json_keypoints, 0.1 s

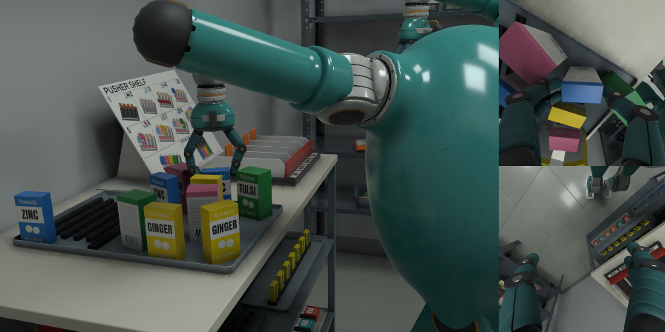R 310 -206 247, 0 -1 -100, 0 100 -1, 126, tips 0 -75 146, 12 74 147, -12 74 147. L 320 363 101, -1 0 -100, -41 -91 0, 57, tips 0 38 146, 12 -36 147, -12 -36 147. Base. Camera -626 830 400, 83 -48 -27, -51 -86 -4
{"right": {"points": [309.7, -205.6, 366.9, 310.4, -279.3, 247.3, 310.1, -133.2, 246.5], "thumb": [0.0, -74.9, 145.6], "index": [11.5, 73.6, 146.7], "middle": [-11.5, 73.6, 146.7]}, "left": {"points": [321.1, 362.5, 221.4, 304.1, 328.1, 101.4, 335.9, 398.2, 101.5], "thumb": [0.0, 37.7, 145.6], "index": [11.5, -36.3, 146.9], "middle": [-11.5, -36.5, 146.8]}, "base": [0.0, 0.0, 0.000]}

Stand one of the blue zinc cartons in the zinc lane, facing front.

{"right": {"points": [309.9, -205.5, 366.6, 310.6, -279.2, 247.0, 310.3, -133.1, 246.2]}, "left": {"points": [320.9, 362.6, 222.3, 307.5, 335.7, 102.2, 332.4, 390.6, 102.3], "thumb": [0.0, 33.5, 145.6], "index": [11.5, -31.9, 146.9], "middle": [-11.5, -32.1, 146.8]}}
